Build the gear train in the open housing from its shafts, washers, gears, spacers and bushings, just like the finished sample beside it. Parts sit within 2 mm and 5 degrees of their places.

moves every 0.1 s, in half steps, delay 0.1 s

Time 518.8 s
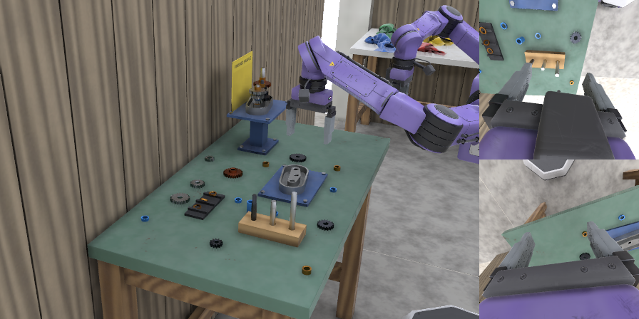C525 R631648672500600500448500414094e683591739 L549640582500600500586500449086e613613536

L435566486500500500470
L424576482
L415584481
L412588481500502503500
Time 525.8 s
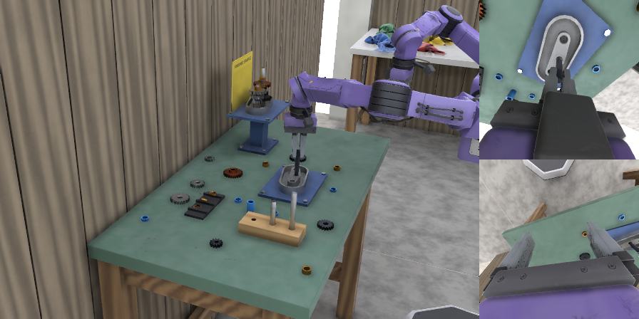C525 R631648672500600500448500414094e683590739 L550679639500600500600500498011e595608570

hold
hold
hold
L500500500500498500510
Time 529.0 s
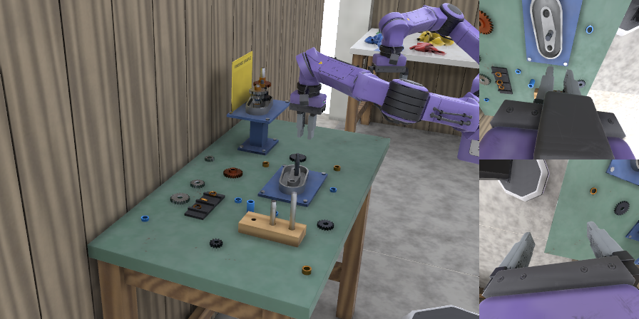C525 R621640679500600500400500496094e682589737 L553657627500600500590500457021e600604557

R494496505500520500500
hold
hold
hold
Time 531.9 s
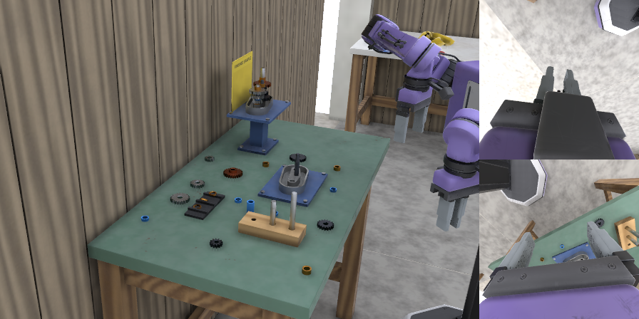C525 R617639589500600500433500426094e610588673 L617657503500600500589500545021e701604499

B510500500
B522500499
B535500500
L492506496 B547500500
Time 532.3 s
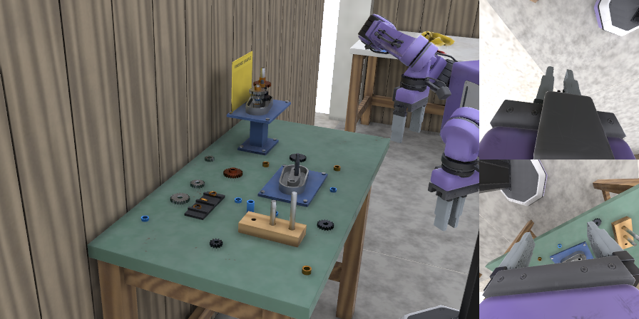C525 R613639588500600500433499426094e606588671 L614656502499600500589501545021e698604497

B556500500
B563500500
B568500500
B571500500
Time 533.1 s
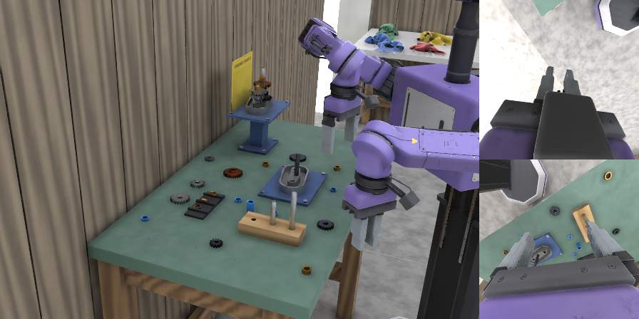C525 R564640568500600500433500426094e560588653 L565657483500600500589500545021e652604480

B551500500
B541500500
B529500500
B517500500
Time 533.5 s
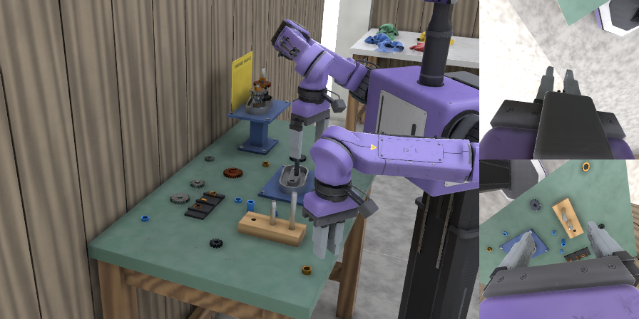C525 R545640561500600500433500426094e540588646 L546657476500600500589500545021e632604472

B506500497
B500500489
B499500476
R500498503 L498498504 B500500462
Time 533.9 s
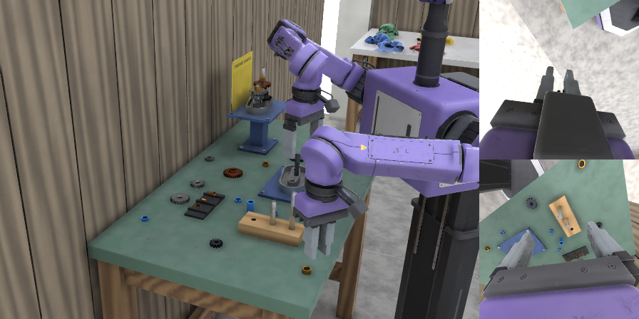C525 R543639562500600500432500427094e537588645 L543657476500600500590500544021e627604470

B500500450
R493502503 B500500439
B500500430
R504498505 L501498504 B500500423
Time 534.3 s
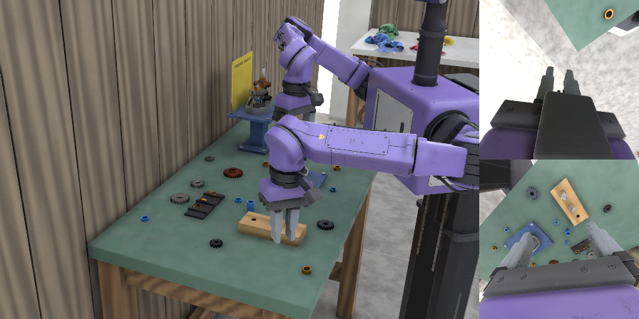C525 R537640576500600500422500437094e543588658 L524657492500600500595500530021e610604473

B500500419
B500500418
R498500501 B500500418
B500500421
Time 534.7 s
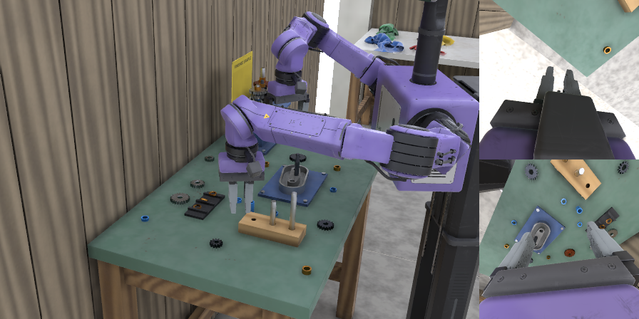C525 R534639599500600500410500456094e557588677 L503657520500600500600500508021e582604482

B500500426
B500500434
L502498499 B500500444
B500500455
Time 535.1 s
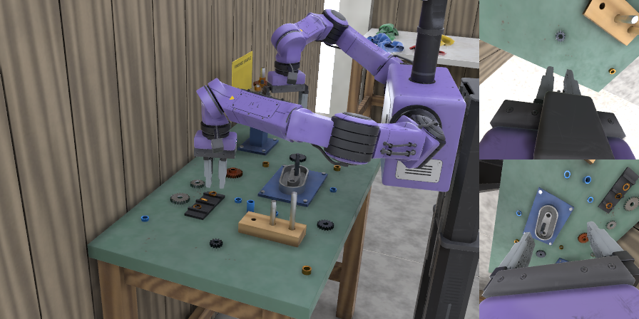C525 R536639620500600500403500475094e575588692 L489657549500600500599500488021e558604496

R500500497 L500500497 B500500468
L502500496 B500500481
L502500496
R499500496 L501500494
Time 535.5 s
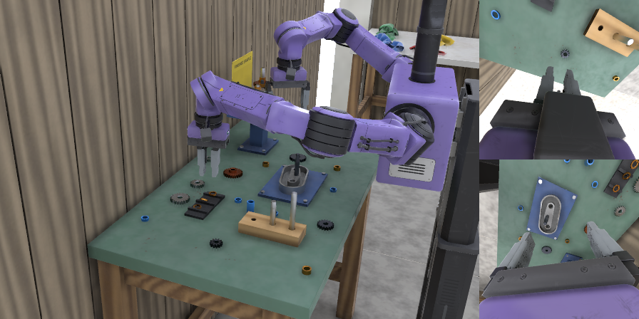C525 R538639628500600500401500483094e584588698 L485657561500600500598500480021e548604505

hold
L500500497
hold
hold
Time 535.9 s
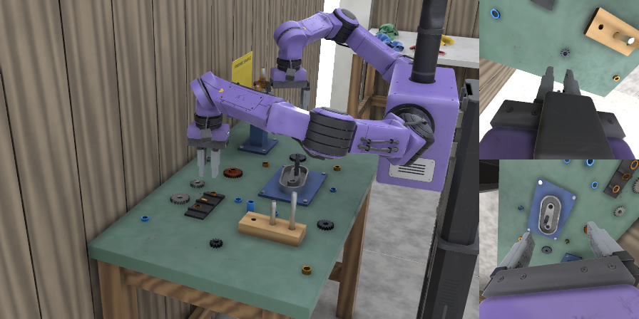C525 R538639628500600500401500483094e584588698 L485657560500600500598500480021e548604504

hold
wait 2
R500508500e500510500 L500508500e500510500
R500524500e500526500 L500524500e500526500
R500544500e500544500 L500544500e500544500
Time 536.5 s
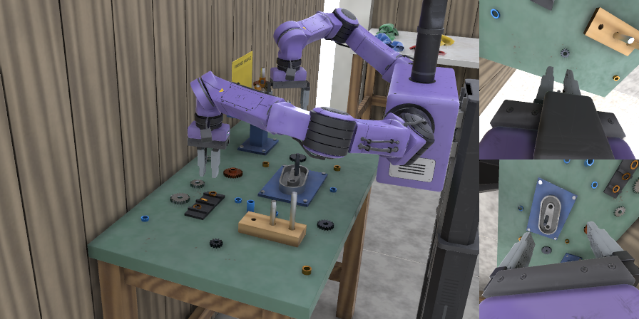C525 R538640628500600500401500483094e584588698 L485657560500600500598500480021e548604504

R500558500e500554500 L500558500e500554500
R500560500e500558500 L500560500e500556500
R500550500e500552500 L500550500e500552500
R501530502 L500530500
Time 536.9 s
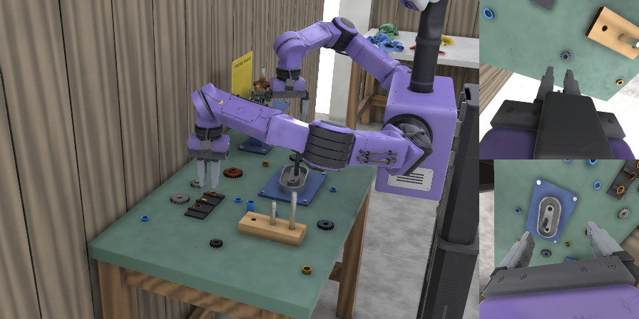C525 R537648628500600500401500483094e584596698 L485665560500600500598500480021e548612504

hold
hold
hold
hold
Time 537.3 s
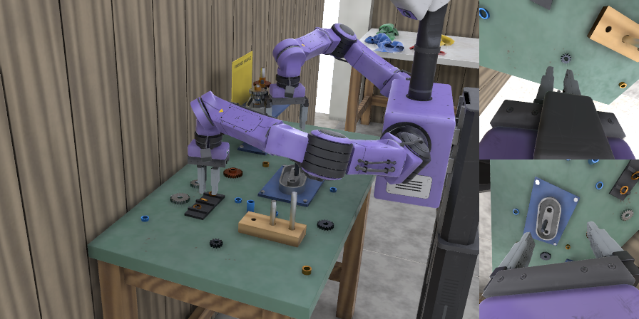C525 R538652628500600500401500483094e584600698 L485669560500600500598500480021e548616504

hold
R485512494494504499460
R468524490489510499460
R448540483482516497460
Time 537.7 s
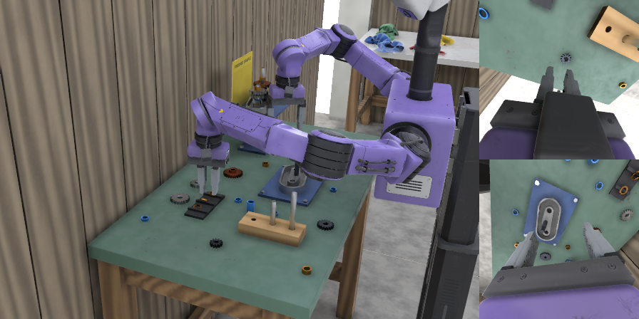C525 R537652627500600499401500484065e584601698 L485669560500600500598500480021e548616504

R433552477477520498484
R419562473473524499500
R408570469469528500500
R397576468464530501500
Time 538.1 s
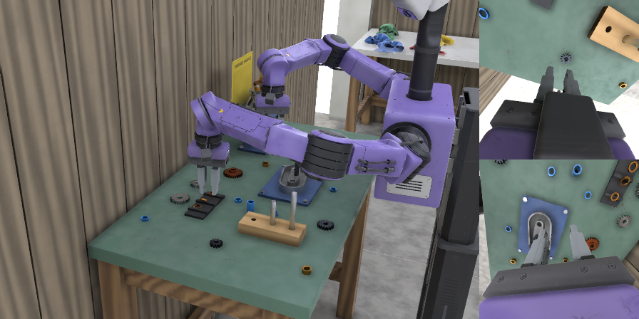C525 R526661624501599486400500495038e579609697 L485669560500600500598500480021e548616504

R390582466461532503500
R386584464461532506500
R386584464462534507500
R387582466464532509500
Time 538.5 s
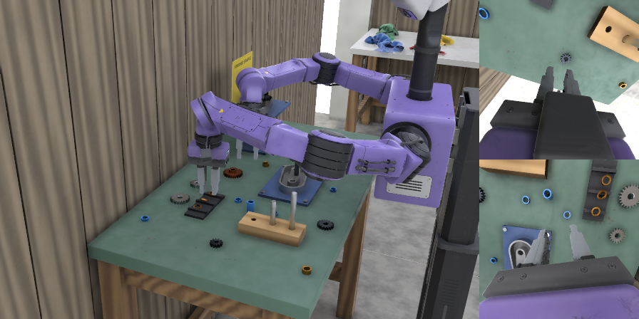C525 R508674618496594466401501513038e573623694 L485669560500600500598500480021e548616504

R391578467465532511500
R399570471468530511500
R410564475470526511500
R424552479475522510500
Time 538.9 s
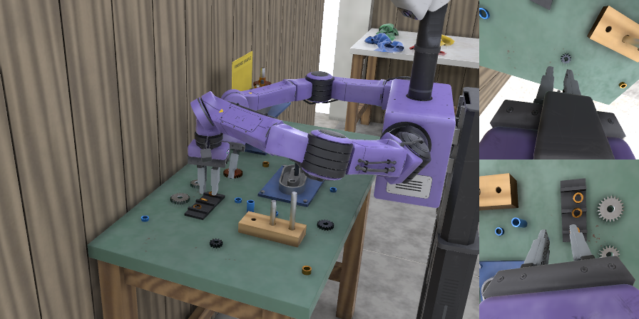C525 R491686613485586450405501530038e569637688 L485669560500600500598500480021e548616504

R441542484482518510500
R461526490488512507500
hold
hold
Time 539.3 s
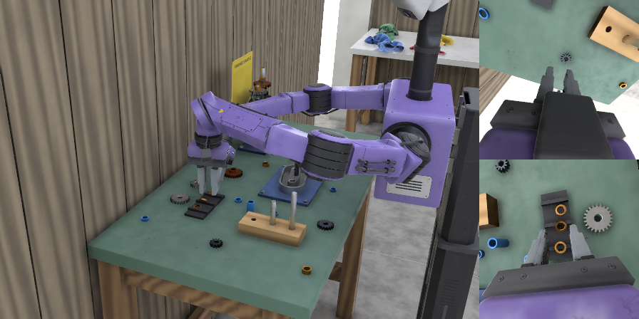C525 R481693610477579444408500538038e568645682 L485669560500600500598500480021e548616504

hold
hold
R498506494
R494512489
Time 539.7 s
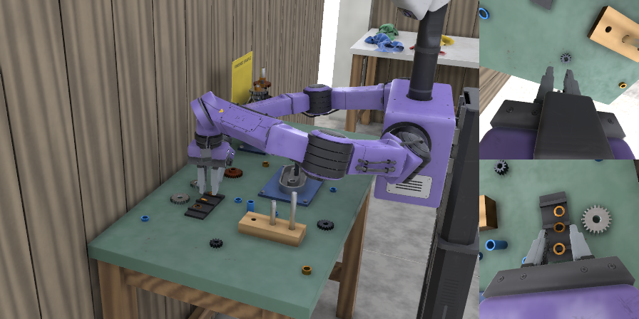C525 R481693610476579443408500539038e568646681 L485669560500600500598500480021e548616504

R492524481
R491530476
R491530476
R492526481
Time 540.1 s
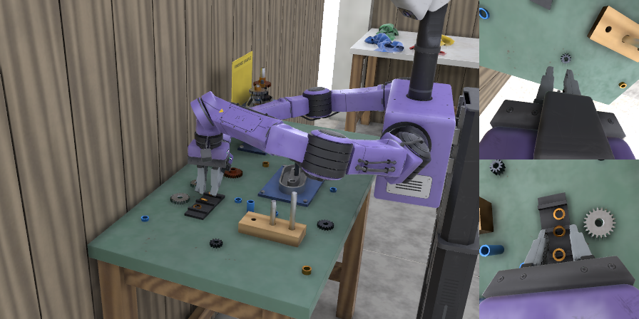C525 R480697607476579443408500539038e567647678 L485669560500600500598500480021e548616504

R496518488
hold
R499502498
hold
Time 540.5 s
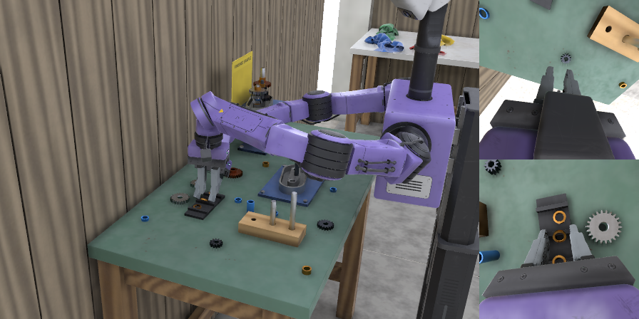C525 R479700605476579443408500539038e567649673 L485669560500600500598500480021e548616504

hold
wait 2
R500500500500500500483
hold
hold
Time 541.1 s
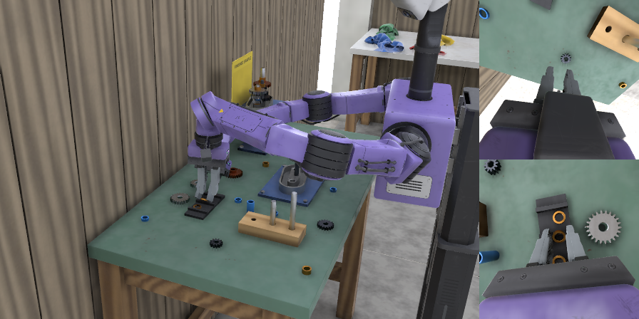C525 R479700605476579443408500539023e567649673 L485669560500600500598500480021e548616504

hold
hold
R500500500500500500497
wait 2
R505488509 L495510517500500500516
R510472518502500499500 L492522535
R517450525504500499500 L485536558
R530434527509500495500 L481544575
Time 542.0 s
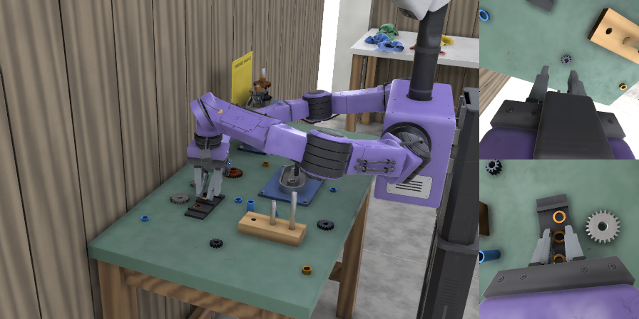C525 R479698606476579444408500539023e567648675 L485671562500600500598500480037e547616506

R551424528515500493500 L477552586
R572418534521500491500 L475558593e455512575
R594420542527500489500 L473562597e455522581
R609424548530500486500 L474564601
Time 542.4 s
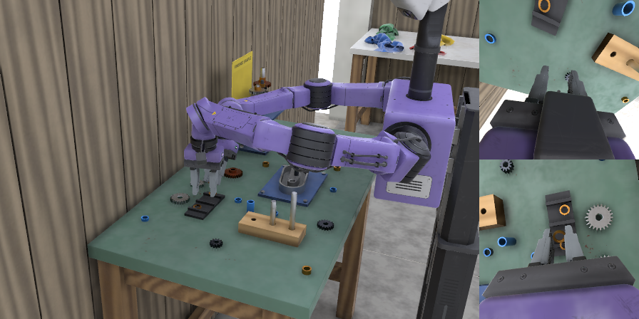C525 R486687611478583449408500539023e568640685 L481678575501600500598499480037e541616516

R621432554533500483500 L476560597
R628440556533500483500 L478556590
R634452556536500484500 L479546576
R636460557536500484500 L482538561
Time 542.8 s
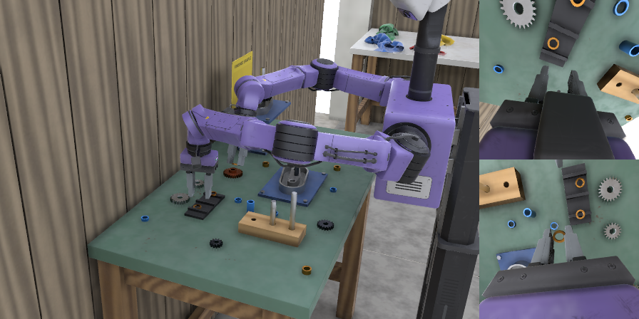C525 R504675619484592464408499539023e573627697 L477689590501600500598499480037e534621530

R640472559536500484500 L489524540
R640482559535500482500
R640496559531498485500
R635508555529498484500
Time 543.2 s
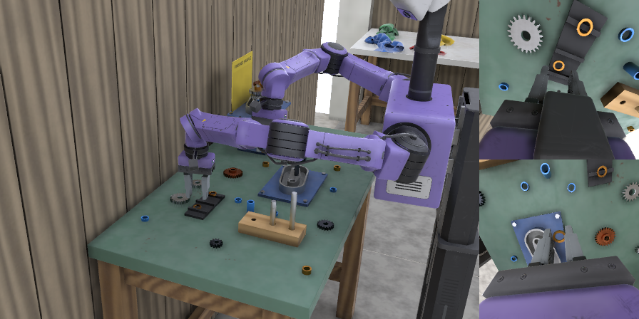C525 R526670628491598483408499540023e581616705 L475694598500600500598500480037e532623539

R612516546523498487500
R583520536518500490500
R552516522512500493500
R531512513
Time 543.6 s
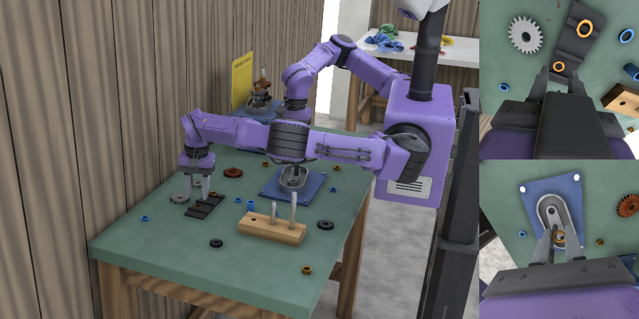C525 R545671636498600496408500539023e588611711 L475694599500600500598500480037e532623539

hold
R507504502502500499500
hold
hold
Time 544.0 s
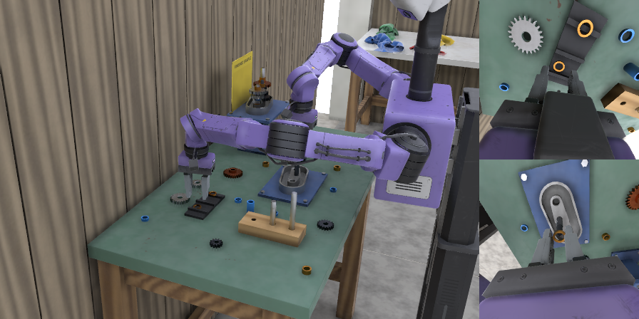C525 R549673638500600499408500539023e589611712 L475694598500600500598500480037e532623538

hold
R500508500 L500508500
R500516500 L500518497
R500526500 L500532497
R500532500 L499540498
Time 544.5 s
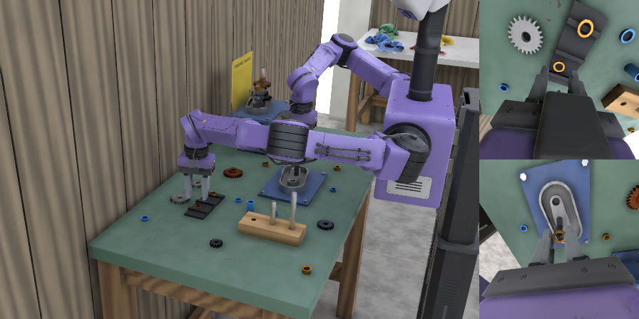C525 R549674638500600500408500539023e588611712 L475695598500600500598500480037e531624539

R500544500 L500540500e496524501
R500556500 L500534500
R501564502 L501522502
R503566500
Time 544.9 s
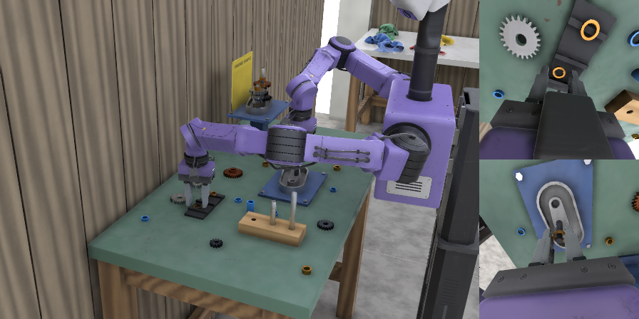C525 R549681638500600500408500539023e587614712 L475701598500600500598500480037e531627539

R500560500
R497550500 L500512500499500498500
R497538500
R497528500
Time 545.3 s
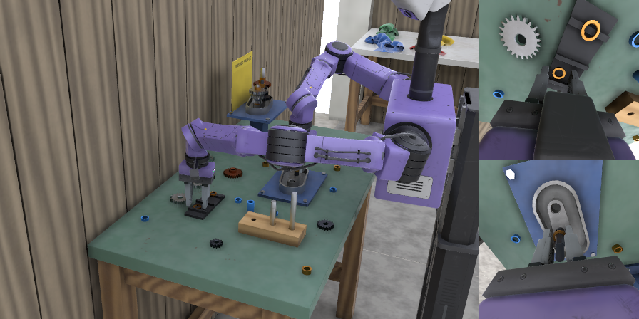C525 R550691638500600500408500539023e585618712 L475701598499600500598501481037e531627539

R497516500
hold
hold
hold
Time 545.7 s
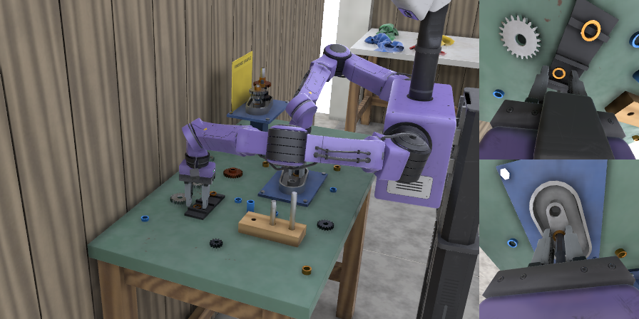C525 R550694638500600500408500539023e584620712 L475701598499600499598501481037e531627539

hold
hold
R496502501
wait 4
L500494500
L500474500
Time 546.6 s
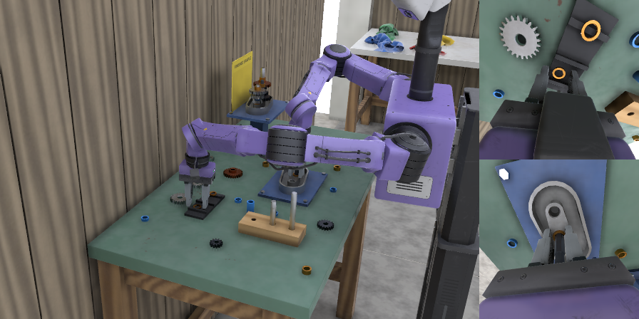C525 R549694638500600500408500539023e584620712 L475701598499600499598501481037e531627539

R497500500 L500456500
L500444500
L502458499500500500500
L500476500
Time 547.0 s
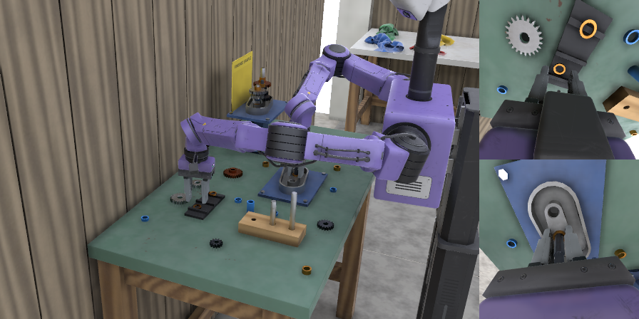C525 R549694638500600500408500539023e584620712 L475696598500600500598500480037e531624539

hold
hold
hold
hold
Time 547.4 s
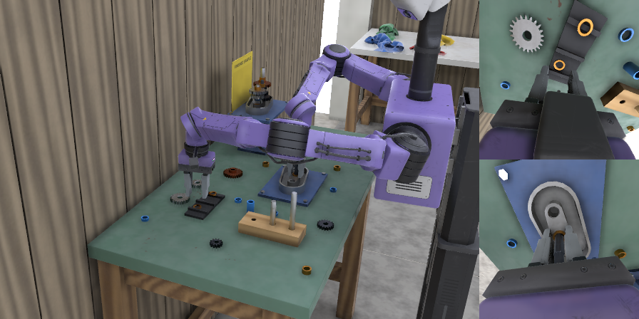C525 R549694638500600500408500539023e584620712 L475693598500600500598500480037e532623538

R500500500500500500510
hold
hold
hold
R500500500
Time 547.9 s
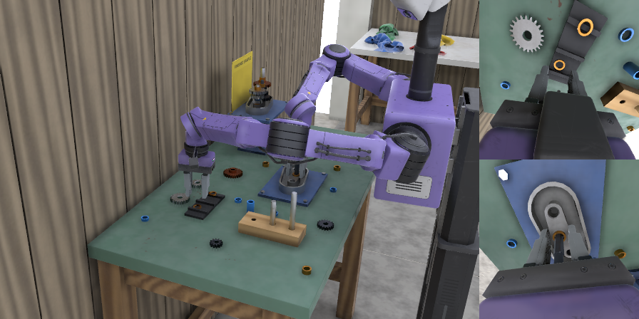C525 R549694638500600500408500539033e584620712 L475693598500600500598500481037e532623538

hold
hold
hold
hold
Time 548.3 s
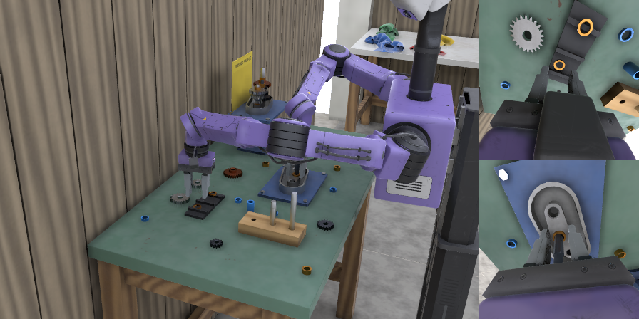C525 R549694638500600500408500539033e584620712 L475693598500600500598500481037e532623538

R503500500
hold
hold
hold
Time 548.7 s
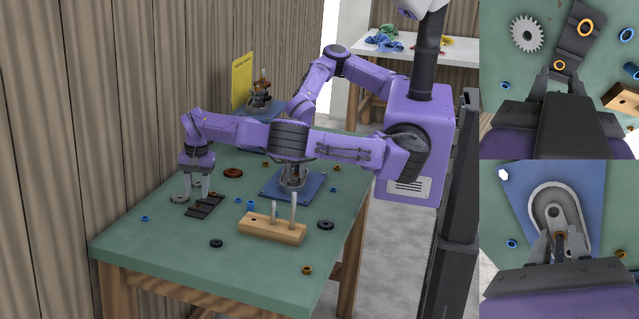C525 R549694638500600500408500539033e584620712 L475693598500600500598500481037e532623538

L500510500
L502520499502500499500
L502536499
L502544499
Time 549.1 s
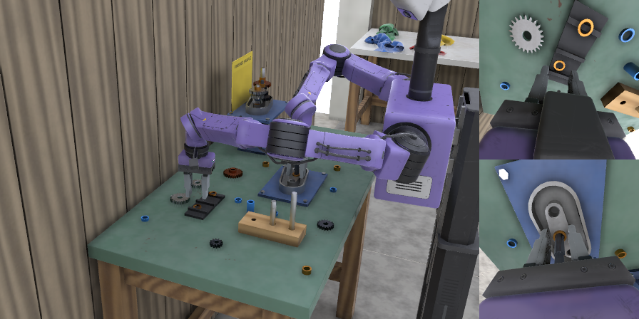C525 R549694638500600500408500539033e585620712 L475694598500600500598500480037e532623539

L500546500e494526505
L500538500e496524501
L501526502
hold
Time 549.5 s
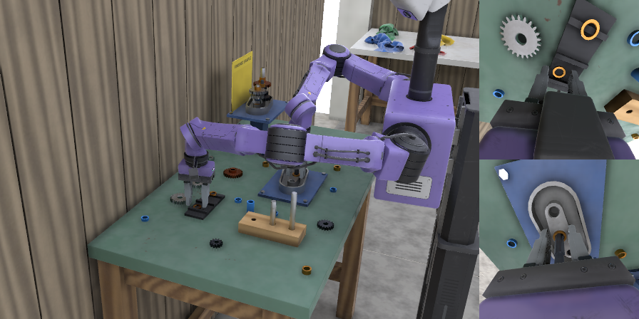C525 R549694638500600500408500539033e585620712 L475701598500600500598500480037e531627539

hold
hold
L500494500
L500476500
